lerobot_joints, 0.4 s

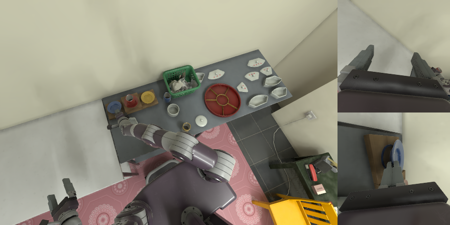R joints -32 78 33 34 53 -31 58, 652 71 62, 85 4 -53, 53 2 85, 4. L joints 73 0 80 92 -68 -71 -151, 342 448 272, 95 13 -28, 22 -92 33, 94. Torso joints 840. Base. Camera 154 20 1092, 28 -22 -93, -53 -85 4
{"right_j1.pos": -31.8, "right_j2.pos": 78.4, "right_j3.pos": 33.3, "right_j4.pos": 33.9, "right_j5.pos": 52.6, "right_j6.pos": -31.3, "right_j7.pos": 58.5, "right_grip.pos": 4, "left_j1.pos": 73.4, "left_j2.pos": -0.2, "left_j3.pos": 79.6, "left_j4.pos": 91.7, "left_j5.pos": -68.1, "left_j6.pos": -70.5, "left_j7.pos": -151.4, "left_grip.pos": 100, "t1.pos": 839.5, "forward.pos": 0.0, "left.pos": 0.0, "turn_left.pos": 0.0}

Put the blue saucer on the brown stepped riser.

{"right_j1.pos": -31.8, "right_j2.pos": 81.2, "right_j3.pos": 32.2, "right_j4.pos": 32.0, "right_j5.pos": 52.0, "right_j6.pos": -31.3, "right_j7.pos": 58.9, "right_grip.pos": 0, "left_j1.pos": 73.4, "left_j2.pos": -0.1, "left_j3.pos": 79.6, "left_j4.pos": 91.6, "left_j5.pos": -68.2, "left_j6.pos": -70.6, "left_j7.pos": -151.4, "left_grip.pos": 100, "t1.pos": 839.6, "forward.pos": 0.0, "left.pos": 0.1, "turn_left.pos": 0.0}
